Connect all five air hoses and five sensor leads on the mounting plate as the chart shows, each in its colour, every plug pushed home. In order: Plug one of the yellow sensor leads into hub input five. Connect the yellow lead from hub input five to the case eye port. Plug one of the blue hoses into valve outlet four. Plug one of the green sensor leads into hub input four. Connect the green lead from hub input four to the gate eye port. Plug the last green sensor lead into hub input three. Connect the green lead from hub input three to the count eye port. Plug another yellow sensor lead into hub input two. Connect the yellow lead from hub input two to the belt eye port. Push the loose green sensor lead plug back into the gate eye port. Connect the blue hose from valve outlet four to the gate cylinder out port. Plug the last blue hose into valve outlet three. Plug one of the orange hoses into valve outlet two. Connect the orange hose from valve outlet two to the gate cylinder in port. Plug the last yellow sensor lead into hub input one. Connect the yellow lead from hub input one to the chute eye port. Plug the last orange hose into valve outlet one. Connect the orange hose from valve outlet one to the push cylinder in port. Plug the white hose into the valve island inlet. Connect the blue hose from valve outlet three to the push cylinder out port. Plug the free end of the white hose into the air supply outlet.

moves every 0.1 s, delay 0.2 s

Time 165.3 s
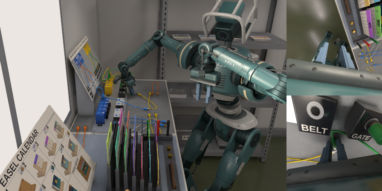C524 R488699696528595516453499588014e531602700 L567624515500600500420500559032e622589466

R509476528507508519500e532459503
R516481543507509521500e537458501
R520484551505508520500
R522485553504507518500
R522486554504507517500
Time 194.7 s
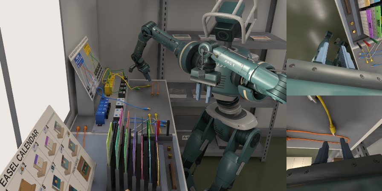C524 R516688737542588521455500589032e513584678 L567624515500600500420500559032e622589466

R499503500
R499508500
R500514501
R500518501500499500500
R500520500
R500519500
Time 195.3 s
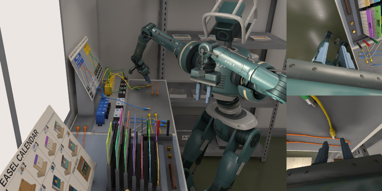C524 R516692737542588521454500589032e513587679 L567624515500600500420500559032e622589466

R500515500
R500510500
R500505500
hold
R500501500
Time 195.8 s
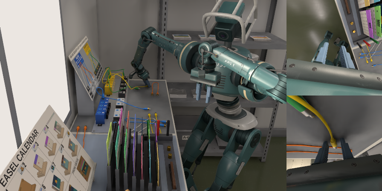C524 R515700737542588522454500589031e513593682 L567624515500600500420500559032e622589466

R500501500500500500475
hold
hold
hold
hold
hold
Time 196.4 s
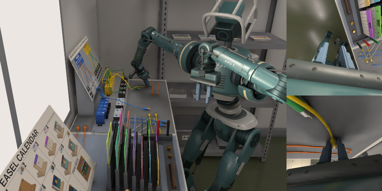C524 R515700737541588522454500589015e512593682 L567624515500600500420500559032e622589466

hold
hold
hold
hold
hold
hold
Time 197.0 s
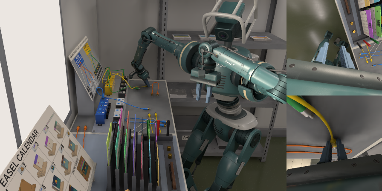C524 R515700737541588522454500589014e512593682 L567624515500600500420500559032e622589466

hold
R500492500
R500483499500501501500e498487492
R496475498502502508500
R492472494503504515500
R486474485504506522500
R479478475504507527500
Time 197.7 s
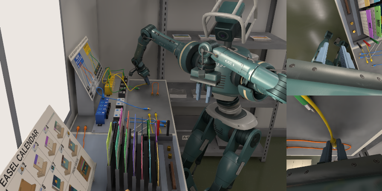C524 R515694736537590522455496589014e513587679 L567624515500600500420500559032e622589466

R474478467503508528500
R472479463501508528500
R471481461499508527500
R471483460498508527500
R470485459497507528500
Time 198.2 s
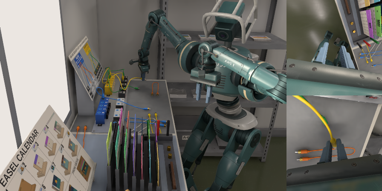C524 R503681722494596526475474593014e525564674 L567624515500600500420500559032e622589466

R470487459496507528500
R470490459495506528500
R471493460493505528500
R473497464492505529500
R476502470491505530500
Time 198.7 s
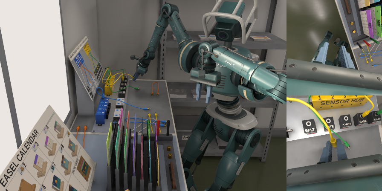C524 R488674700450583524503474596014e543558683 L567624515500600500420500560032e622589466

R479511480490504529500
R482518490490502526500
R481519497494500516500
R478514501
R481508503500500500500
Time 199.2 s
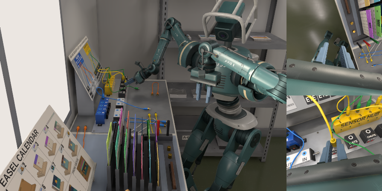C524 R475677686416551517519498598014e549585704 L567624515500600500420500559032e622589466

R487504503
R494501502
hold
hold
hold
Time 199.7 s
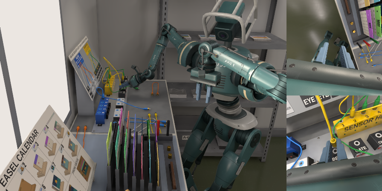C524 R467682686413547516518500598014e544592704 L567624515500600500420500559032e622589466

hold
hold
hold
R500501500
R500502498
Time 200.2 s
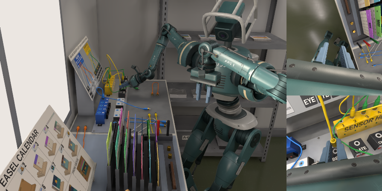C524 R467681686413547516518500598014e544592704 L567624515500600500420500559032e622589466

R501504497
R501505497500500501500
R501505498
R500505499
R500505500
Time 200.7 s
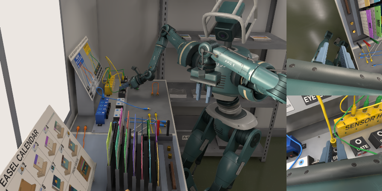C524 R467683685413546516518500598014e543593704 L567624515500600500420500559032e622589466

R500505500
R500505500
R499507500
R499507500
R499508500
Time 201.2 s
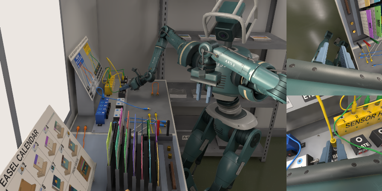C524 R467685685413546516518500598014e541595704 L567624515500600500420500560032e622589466

R500508500
R500510500
R500512500
R500513500
R500512500
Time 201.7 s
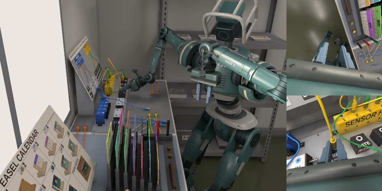C524 R467687685412545517519500598014e540597704 L567624515500600500420500559032e622589466

R500514500
R501516500
R501519500
R501520499
R498502501500500499500
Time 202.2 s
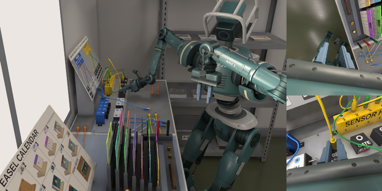C524 R467687685411542517519500598014e538598704 L567624515500600500420500559032e622589466

hold
hold
hold
hold
hold
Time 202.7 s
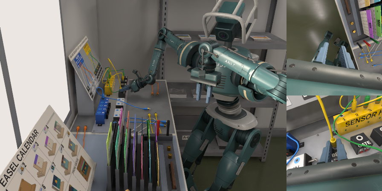C524 R467687685411542517519500598014e539598704 L567624515500600500420500559032e622589466

R499501501500500500513
hold
R499500501
R501498500
R508497499
R518495498
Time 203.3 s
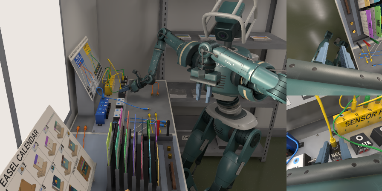C524 R467688685411542517519500598027e539598704 L567624515500600500420500559032e622589466

R533491497
R545487498501500498500
R549486499504499492500
R548486503508498485505
R535488513512496477500
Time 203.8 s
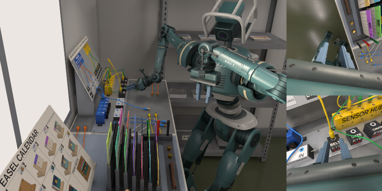C524 R481683685412543517519499598027e543591704 L567624515500600500420500559032e622589466

R519490524514493472500
R505492531513491470500
R497494534512490469500
R495498535510489469500
R495502534508488469500
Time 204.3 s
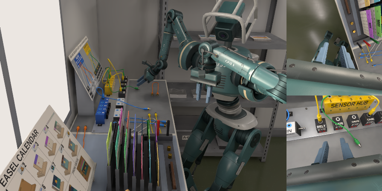C524 R496677694435572522503474596032e550565693 L567624515500600500420500559032e622589466

R496505533506487469500
R498508530504487469500
R501511525502486468500
R502512519501486468500
R505514511499486470500
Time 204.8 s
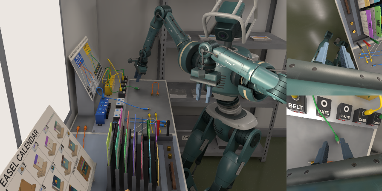C524 R493678712479595524463470588032e530560674 L567624515500600500420500559032e622589466

R506514504497488474500
R505515500497492482500
R503515500498496491500
R502510500500498497500e493510499
hold
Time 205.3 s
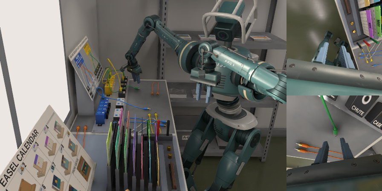C524 R495686718522595521435498576032e516574673 L567624515500600500420500559032e622589466

R500500499500500500500
hold
hold
R499501500498501502500
R499502501497503505500
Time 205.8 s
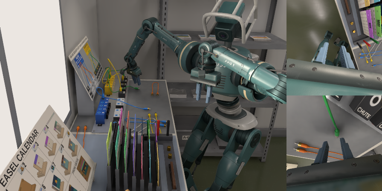C524 R496688718525594521434500575032e514577673 L567624515500600500420500559032e622589466

R499504505495505508500
R499507507493506510500
R498512507492506511500
R498515505492506510500
R498517503494505508500
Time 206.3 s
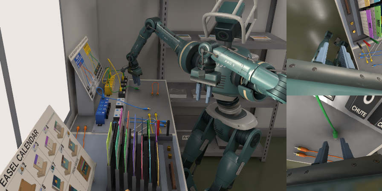C524 R495690719515598513439499579032e519577680 L567624515500600500420500560032e622589466

R499518500496503505500
R499515500
R500509500
R500504500500500501500
R500501500
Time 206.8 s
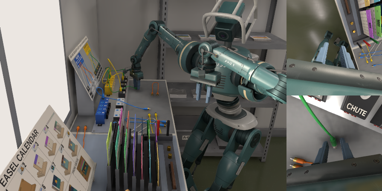C524 R494699720504600502445500583032e524583689 L567624515500600500420500559032e622589466

R500500500500500500500
R500500500500500500475
R500500500500500500500
hold
hold
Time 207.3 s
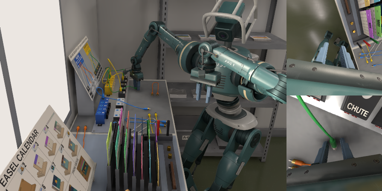C524 R494700720503600502445500583032e524584690 L567624515500600500420500559032e622589466

hold
hold
hold
hold
R500492500
R499482500500501501500
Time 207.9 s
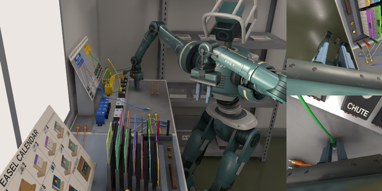C524 R494700720503600502445500583014e524584690 L567624515500600500420500559032e622589466

R497474499502505506500
R495470498504509512500
R492471494505514519500
R488473490505517524500
R486475486504518526500
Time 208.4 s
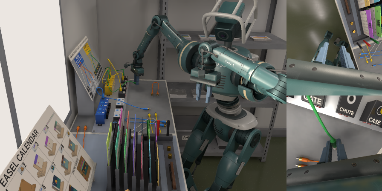C524 R492688720491599507454490588014e528574687 L567624515500600500420500559032e622589466

R484476483502517527500
R483478481500517528500
R484481482499516528500
R485485482498515529500
R485490483497514530500
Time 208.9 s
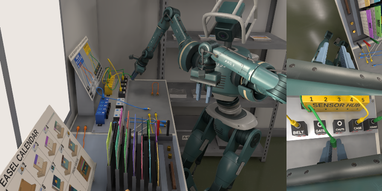C524 R485676711448583521496473596014e546564689 L567624515500600500420500559032e622589466

R485496484495512531500
R486502488494511530500
R487511493494509529500
R487519498494506525500
R483519502496503515500
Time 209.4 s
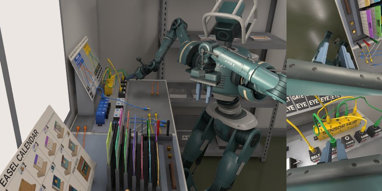C524 R477673702418547532531490595014e560583706 L567624515500600500420500559032e622589466

R480514506
R483508507
R489503505500500500500
R494500503
hold
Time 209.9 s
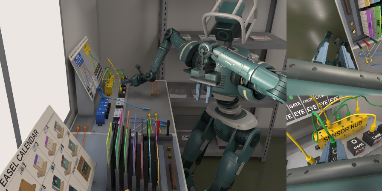C524 R468681704412532534536500593014e550599708 L567624515500600500420500559032e622589466

R500500500
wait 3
R500501499
R499502498500500499500
R499503498499500498500
R499504498499500498500
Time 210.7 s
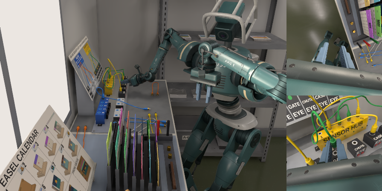C524 R467681705412532534536500593014e549600708 L567624515500600500420500559032e622589466

R500504498499500498500
R499503498
R499503498500500499500
R500505499500500499500
R500506500
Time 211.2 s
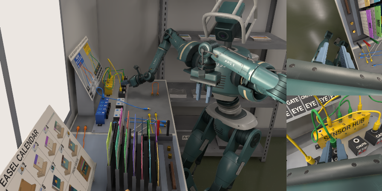C524 R467683703413536533535500593014e548600708 L567624515500600500420500560032e622589466

R500505500
R500505500
R500505500
R501506500
R501507500
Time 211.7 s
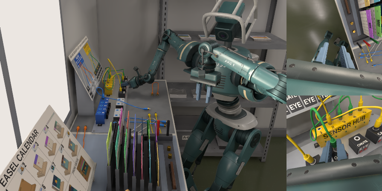C524 R467686703413536533536500593014e546601707 L567624515500600500420500559032e622589466

R501508499
R501509499
R501510499
R501512499
R501513499
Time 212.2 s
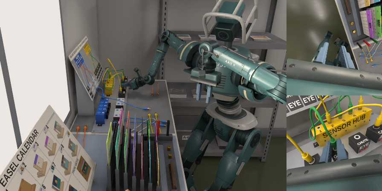C524 R467687703412534534536500593014e544603707 L567624515500600500420500559032e622589466

R502512499
R502514499
R502516499
R502517499
hold
